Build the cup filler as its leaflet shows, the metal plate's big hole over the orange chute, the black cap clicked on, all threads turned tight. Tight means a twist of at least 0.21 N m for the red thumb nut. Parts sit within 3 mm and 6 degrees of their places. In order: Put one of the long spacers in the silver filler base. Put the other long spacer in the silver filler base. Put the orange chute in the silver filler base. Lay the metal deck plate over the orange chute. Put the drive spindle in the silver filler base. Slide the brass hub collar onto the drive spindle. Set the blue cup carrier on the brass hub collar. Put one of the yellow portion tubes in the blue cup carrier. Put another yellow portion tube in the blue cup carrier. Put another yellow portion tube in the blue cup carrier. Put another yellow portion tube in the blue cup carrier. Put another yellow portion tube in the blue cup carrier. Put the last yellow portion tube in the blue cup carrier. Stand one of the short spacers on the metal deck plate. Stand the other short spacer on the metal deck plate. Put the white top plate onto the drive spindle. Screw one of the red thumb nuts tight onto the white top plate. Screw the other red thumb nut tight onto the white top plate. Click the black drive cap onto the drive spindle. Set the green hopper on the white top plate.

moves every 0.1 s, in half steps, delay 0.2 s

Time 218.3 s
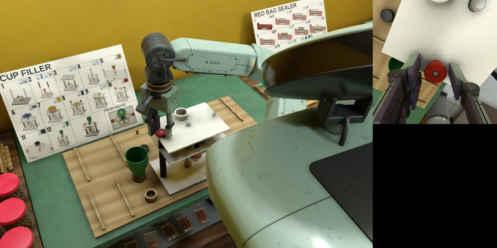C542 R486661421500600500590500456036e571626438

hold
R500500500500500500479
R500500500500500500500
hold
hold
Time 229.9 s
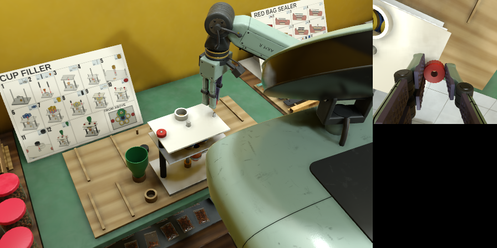C542 R523653447500600501561499579025e603627422

R502502499498500501500
R500502500
hold
R500504500
R500506500e501498498
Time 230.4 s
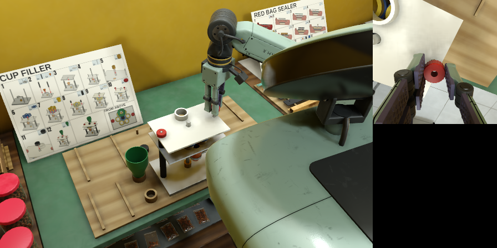C542 R525655443500600500561500579025e605628421

R500510500e503500497
R500514500e504506499
R498518501e505498495
R500520500e507492490
R500512500e506494492
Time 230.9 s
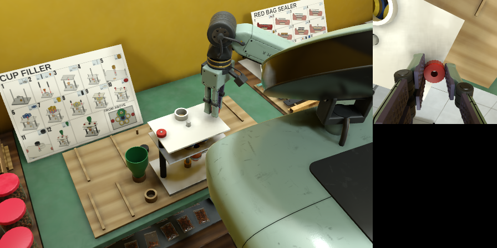C542 R525657443500600500561500579025e606629421

hold
hold
hold
R500504500500544500500
R500504500500588500500
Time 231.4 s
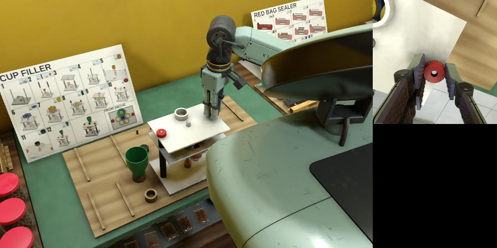C542 R524659443500600500561500579025e606628420

R500504500500608500500e506442461
R500504500500610500500
R500504500500612500500e502472479
R500504500500612500500e502502499
R500504500500612500500e502512508
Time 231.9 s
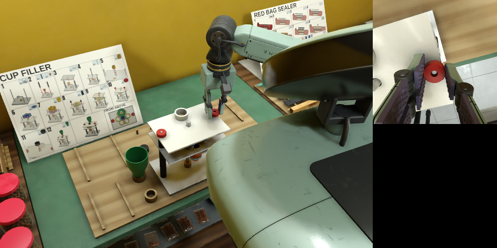C542 R525659443500600500598500522025e607617413

R498504501500612500500e501498498
R498504501500612500500e499498498
R498504501500614500500e501502502
R499504502500612500500e501502502
R499504502500614500500e501502502
